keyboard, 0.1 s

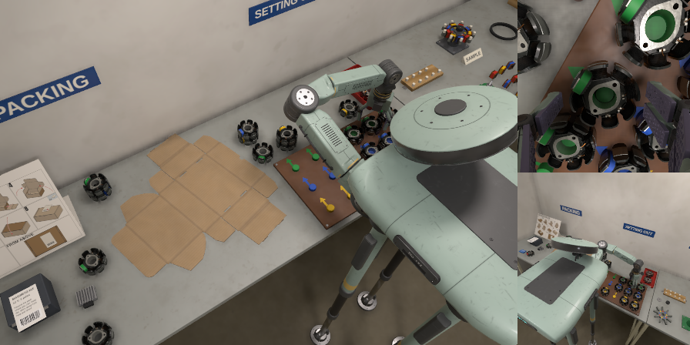R 446 1172 1074, 0 100 0, 92 0 -39, 93. Base. Camera 1225, 0 82 58, 100 0 0

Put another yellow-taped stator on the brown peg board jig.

> a2 r4 w2
